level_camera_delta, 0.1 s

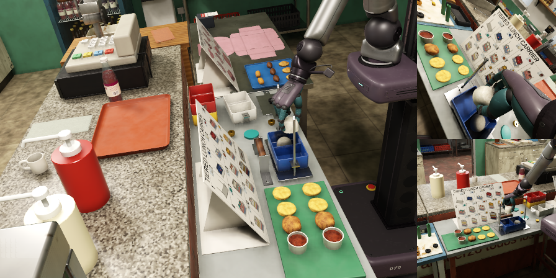R 173 698 1053, 3 100 -3, -81 1 -58, 30, tips 16 16 125, 15 76 125, 6 45 63, -10 42 56, -22 42 51. Base. Camera 872, -7 56 82, 99 13 0

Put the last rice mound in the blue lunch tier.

R498522501500500501485t501515498i502485498m500500500r500499501l500500500 B500500500
